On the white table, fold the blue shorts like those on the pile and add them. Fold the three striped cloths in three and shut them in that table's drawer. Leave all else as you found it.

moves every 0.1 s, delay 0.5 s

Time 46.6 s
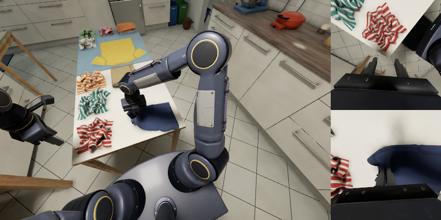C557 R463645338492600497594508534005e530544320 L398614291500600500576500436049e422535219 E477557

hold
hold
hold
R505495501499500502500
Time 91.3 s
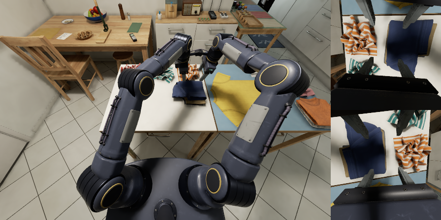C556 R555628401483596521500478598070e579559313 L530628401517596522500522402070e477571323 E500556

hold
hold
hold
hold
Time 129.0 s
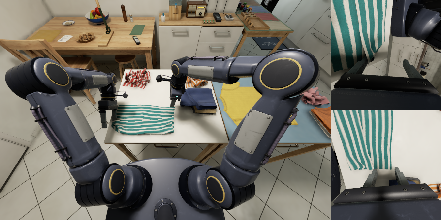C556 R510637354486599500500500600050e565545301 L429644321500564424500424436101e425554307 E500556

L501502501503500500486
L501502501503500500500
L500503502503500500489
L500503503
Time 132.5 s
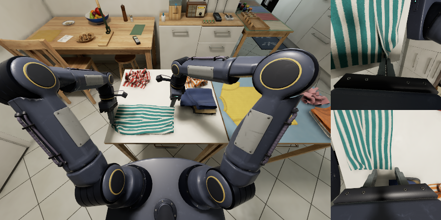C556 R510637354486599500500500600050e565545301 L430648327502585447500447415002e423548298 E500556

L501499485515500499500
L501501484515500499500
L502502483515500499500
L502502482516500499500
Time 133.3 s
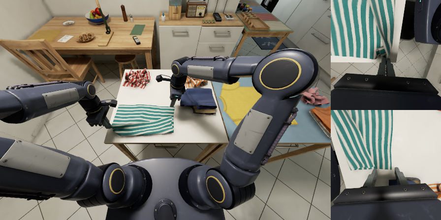C556 R510637354486599500500500600050e565545301 L430641317508599488500488401002e422536262 E500556

hold
L500499500501500500500
hold
hold
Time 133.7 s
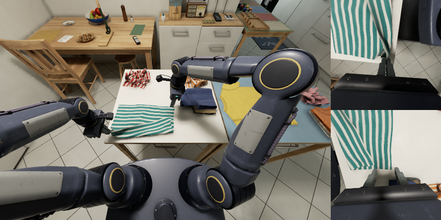C556 R510637354486599500500500600050e565545301 L431642310509599509500509400002e425535244 E500556

L499499495500500499500
L497497491500500498500
L494496488500500498500
L493496487
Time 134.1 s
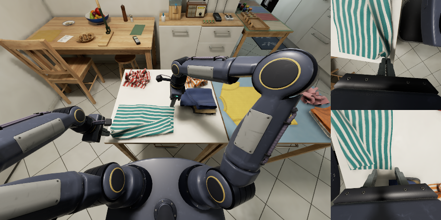C556 R510637355486599500500500600050e565545301 L431642309510598517500518402002e426535238 E500556

L494496488500500499500
L496496490500500498500
L497497494
L499499497
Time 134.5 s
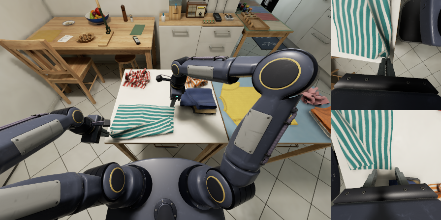C556 R510637354486599500500500600050e565545301 L430642307511598518500518402002e427536236 E500556

hold
hold
hold
hold
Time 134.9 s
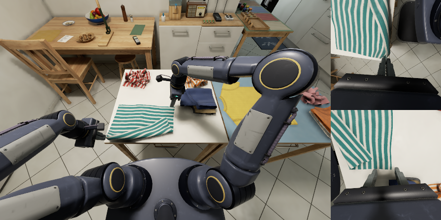C556 R510637355486599500500500600050e565545301 L428641303514597518501518402002e428537230 E500556

hold
R500500497500500500497 L500498503495500501500
R499500494500500500495 L499497508490500501500
R499501493 L499496512488501501500
R498500491 L500495514488501501500
R498500490 L500495516488500502500
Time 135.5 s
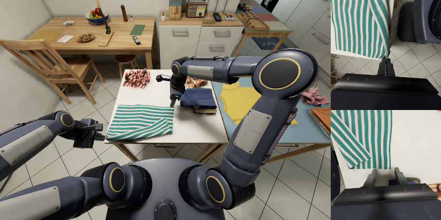C556 R510637355486599500500500600050e565545301 L427640302514597517501518402002e429537230 E500556

R498501489 L499495518488500502500
R498502489500500499494 L499496519488500501500
R498502488500500499490 L500497519488500501500
R497501488 L500500518486500501500
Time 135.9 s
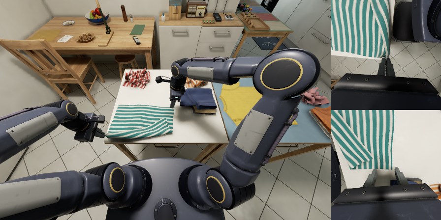C556 R510637353486599500500500600050e565544301 L427639306513599504500504400002e426535239 E500556

R497502487500500501495 L501503519485501502500
R496503487 L502508520484501502500
R497504486500500500495 L503511521484501502500
R496504486 L503513520484500502500
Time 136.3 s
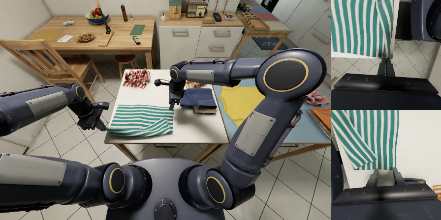C556 R509638348487599500500500600035e565543299 L426638314511599487500487401002e423535255 E500556

R496504487500500500496 L503513517484500502500
R496503488 L503513515487501502500
R496503489500500500497 L504514514490502502500
R496504490 L504515513492502503500
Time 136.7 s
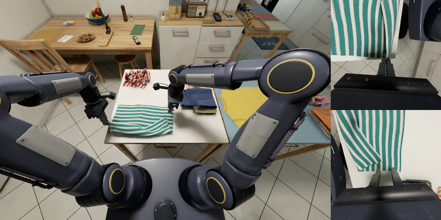C556 R507639343486599500500500600025e565542297 L427640322509594466499466406002e421538275 E500556

R496504491500500500497 L504515511493502503500
R497503492 L504513510492502503500
R497503492 L503510508493502502500
L502506504495501501500
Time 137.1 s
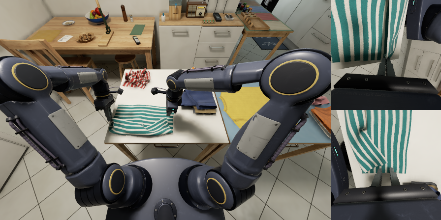C556 R505641338486599500500500600018e564541295 L428645329506585447500447415002e422547296 E500556

hold
hold
hold
R499505499500500498500 L499499499
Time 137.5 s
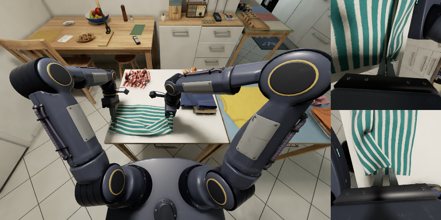C556 R504643335486599500500500600015e563541295 L429651334501578438500438422002e425555308 E500556

R497511499500500495500 L498499499
R494516499500500493500 L497499499500500501500
R493517499500500493500 L496499499
R494516499500500494500 L497498499
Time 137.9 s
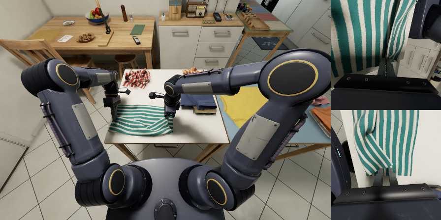C556 R503643334486599500500500600015e563541295 L430653335500576435499435424002e426558312 E500556

R496513499501500494500 L497498500501499500500
R498507499
hold
R501500499500500500500
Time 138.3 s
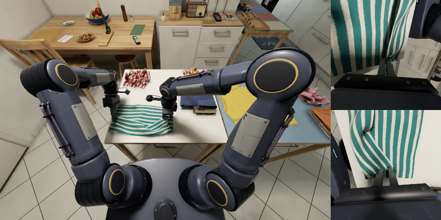C556 R502648334493600500500500600015e558542298 L429652335500576435500435424002e426558312 E500556

L501500499
hold
hold
R501500499
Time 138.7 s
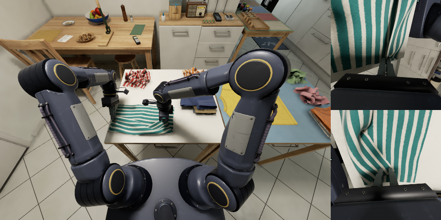C556 R500653334500600501500499600015e551544301 L428652335500577436501436423002e425558311 E500556

R501501499
R500503499
R500503499
R500503499
R501503500
R501503500
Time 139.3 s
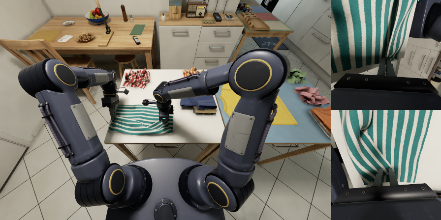C556 R500653334500600500500500600015e551544302 L428652335500577436501436423002e425558311 E500556

R501503499
R501503499
R500503499
R500503499
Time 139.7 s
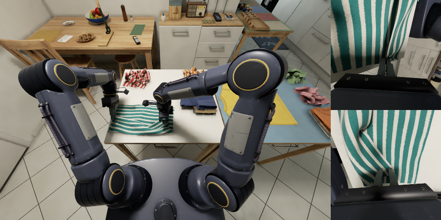C556 R500654334500600500500500600015e551545302 L428652335500577436501436423002e425558311 E500556

hold
R501499499
hold
hold
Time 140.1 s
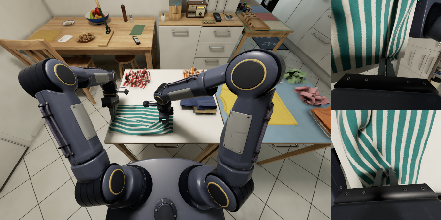C556 R500656334500600500500500600015e550545303 L428652335500577436501436423002e425558311 E500556

R500500499
hold
hold
R503500498
R505500497
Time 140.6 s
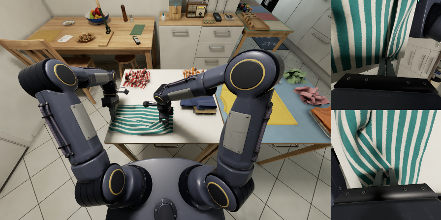C556 R500656334500600500500500600015e550545303 L428652335500577436501436423002e425558311 E500556

R507500497
R508500497
R509500496499500500500
R509500496
R508500496
R507500497
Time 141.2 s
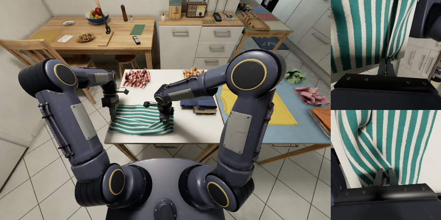C556 R501656334500600501500499600015e550545303 L428652335500577436501436423002e425558311 E500556

hold
hold
hold
hold
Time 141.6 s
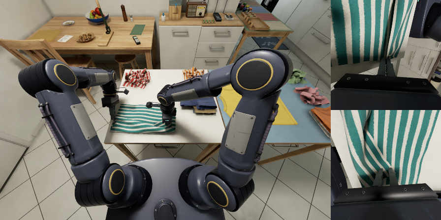C556 R504656333500600500500500600015e553544302 L428652335500577436501436423002e425558311 E500556

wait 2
R501493499500502500505 L501499499
R501487500500505500510 L502499499
R501481500501507500500
R501480500501507500515 L502499498
R501481500500506500500 L502500498
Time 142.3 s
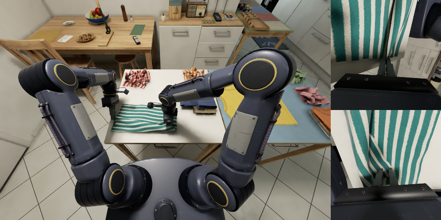C556 R505656332500600500500500600015e554544301 L428652335500577436501436423002e425558311 E500556

R502483499500507501522 L503500499
R502488498498510504500 L503500499
R503491497497514507529 L503499498
R504493495496516509500
